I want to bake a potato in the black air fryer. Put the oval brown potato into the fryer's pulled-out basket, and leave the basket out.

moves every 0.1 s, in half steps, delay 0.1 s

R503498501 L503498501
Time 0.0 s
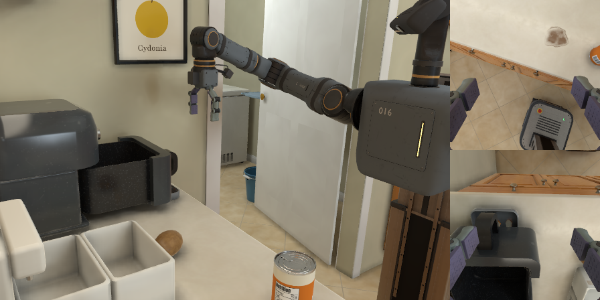C517 R484558538500600500557500418106e542529588 L605539383469584456419500558106e702509404

hold
R502500503504498503500
R500504509509496504500
R496510514515494506500
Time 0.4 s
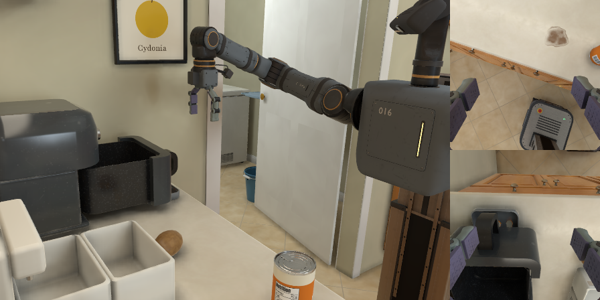C517 R484559539499600502558502419106e542529588 L605539383469584456419500558106e702508406

R491514521523490508500
R490518526531486510500
R486518533537482513500
R483516539546478516500
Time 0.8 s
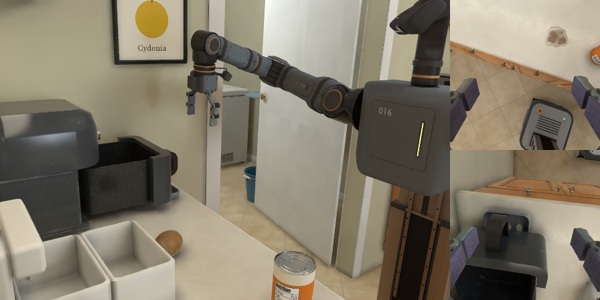C517 R482562543493598518563518424106e542526588 L605539383469584456419500558106e702508406

R480514541551474517500
R478510542558468518500
R474502540563464518500
R471492534570458518500
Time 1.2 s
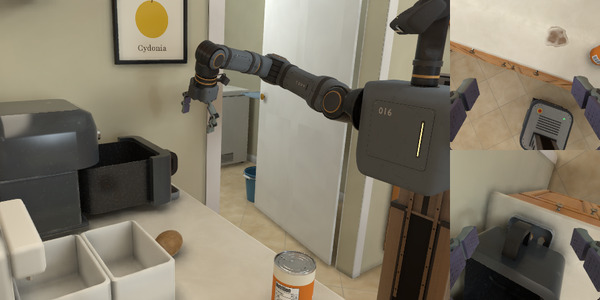C517 R477564550478587545571546446106e541524587 L605539383469584456419500558106e702508406

R471484526574454518500
R470474512580448520500
R469466494581444519500
R469458474582440520500
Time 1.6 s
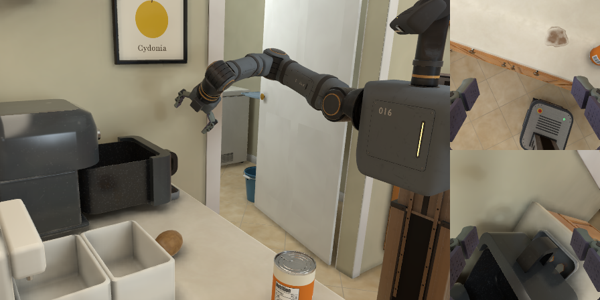C517 R472561553453556568574568494106e540520584 L605539383469584456419500558106e702508406

R469452449580436524500
R470448425576434529500
R470442402567432538500
R472434380556430547500
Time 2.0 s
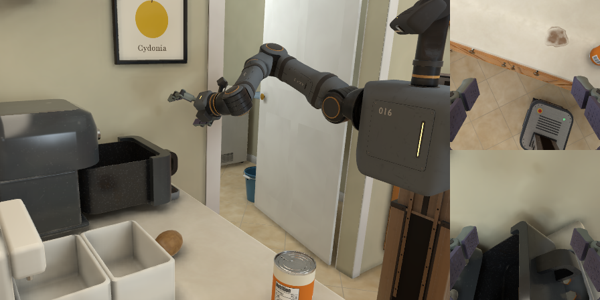C517 R466553542422516561554567551106e537515579 L605539383469584456419500558106e702508406

R474426359540424555500
R477416341527418561500
R483410326513410564500
R492406314505402562500
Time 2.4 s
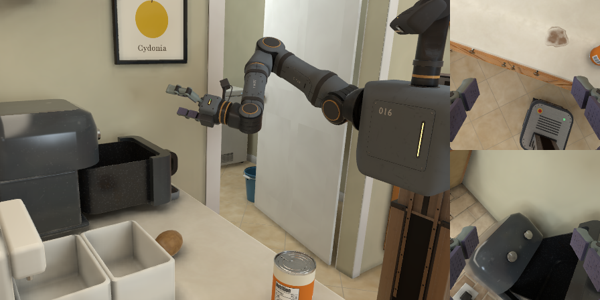C517 R462540517405477520501564577106e534511573 L605539383469584456419500558106e702508406

R508412305502394556500
R527426302506390547500
R549450305513388536500
R566478314526390527500
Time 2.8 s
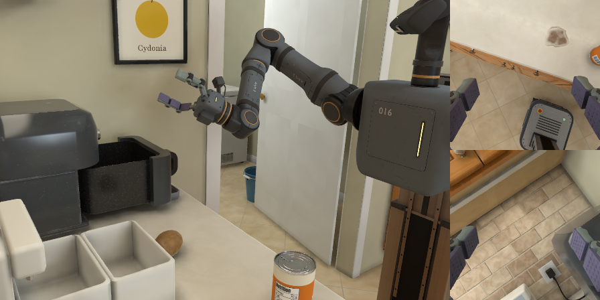C517 R465527484421451464440554559106e532504565 L605539383469584456419500558106e702508406

R579512330538394518500 L503500501
R584544352550404511500
R584576375559414504500
R576598402567426501500
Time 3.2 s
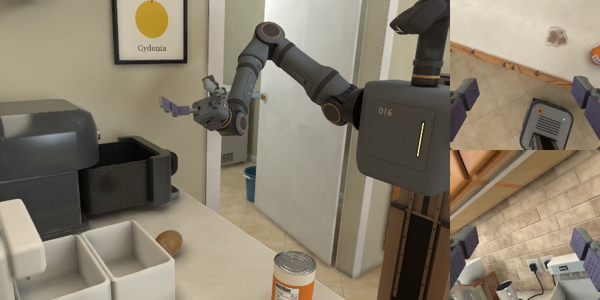C517 R479532457460461417411537526106e531501559 L605539383469584456419500558106e702509405

R566616429572438501500
R548626455574450502500
R531630478575462504500
R511626496575474504500
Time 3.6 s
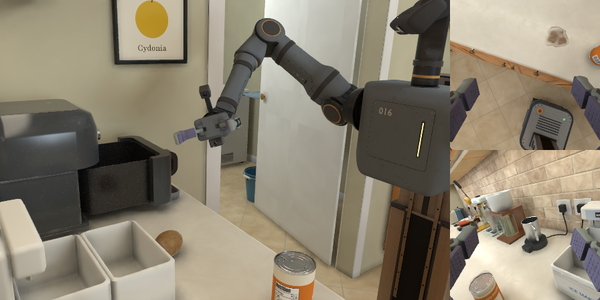C517 R489553447491500400404528509106e530499553 L605539383469584456419500558106e702509405

R497618511571482508500
R485608522566490511500
R477594529561494514500
R470580533554500515500
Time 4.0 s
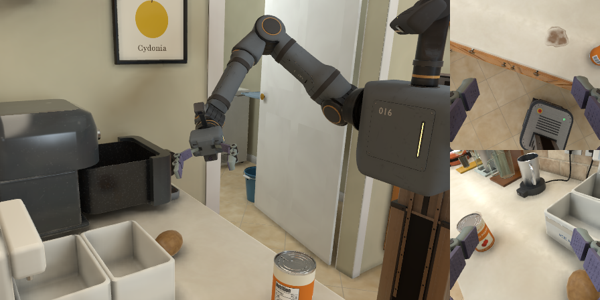C517 R487575450498541409402518510106e529497548 L605539383469584456419500558106e702509405

R466566533547502515500
R463552532539504517500
R464540529534504515500
R468528525527504515500
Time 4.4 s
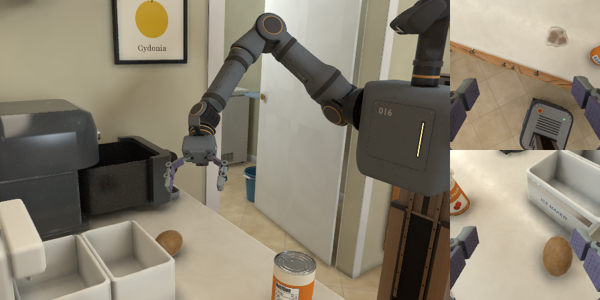C517 R481583455492559419401507514106e529496544 L605539383469584456419500558106e702509405

R475520521520504512500
R481514515514502508500
R488508511510502506500
hold
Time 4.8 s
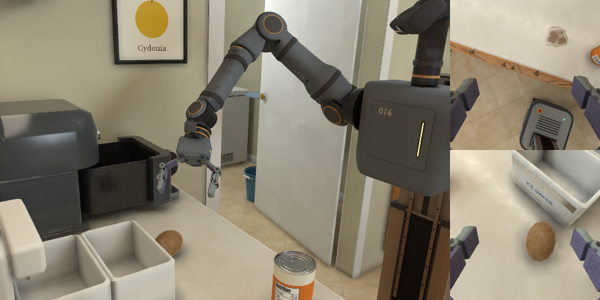C517 R477587458488566426401500516106e529496542 L605539383469584456419500558106e702509405

R499500503
hold
hold
hold
hold
